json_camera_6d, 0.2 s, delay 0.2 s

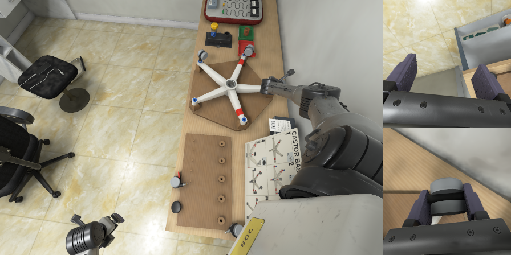R 492 -241 997, 65 -22 73, 61 72 -33, 51. L -317 399 682, 0 41 91, 62 -72 32, 94. Base. Head -52 66. Camera 952, 0 -41 -91
{"right": {"position": [0.492, -0.241, 0.997], "rotation": [0.453, -0.657, -0.603, 0.612, 0.721, -0.326], "gripper": 0.051}, "left": {"position": [-0.317, 0.399, 0.682], "rotation": [-0.788, -0.562, 0.251, 0.616, -0.720, 0.320], "gripper": 0.094}, "base": [0.000, 0.000, 0.000], "head": [-0.907, 1.152]}

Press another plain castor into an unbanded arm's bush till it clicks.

{"right": {"position": [0.490, -0.241, 0.993], "rotation": [0.456, -0.650, -0.608, 0.612, 0.725, -0.316], "gripper": 0.041}, "left": {"position": [-0.318, 0.399, 0.682], "rotation": [-0.788, -0.562, 0.250, 0.616, -0.720, 0.321], "gripper": 0.094}, "base": [0.000, 0.000, 0.000], "head": [-0.907, 1.152]}
